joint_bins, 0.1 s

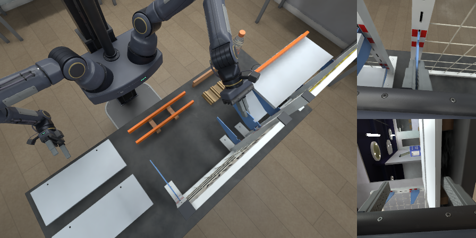R joints 77 56 -18 116 -84 -102 80, 275 -472 83, 100 0 -4, -4 0 -100, 94. L joints 22 37 44 85 96 -39 53, 684 204 326, 77 0 -64, 0 -100 0, 2. Torso joints 511. Base. Camera 713 -171 912, -26 26 -93, 64 77 4

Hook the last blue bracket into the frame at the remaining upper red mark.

128 128 128 128 128 128 128 218 127 128 128 127 128 127 128 1 128 128 128 128
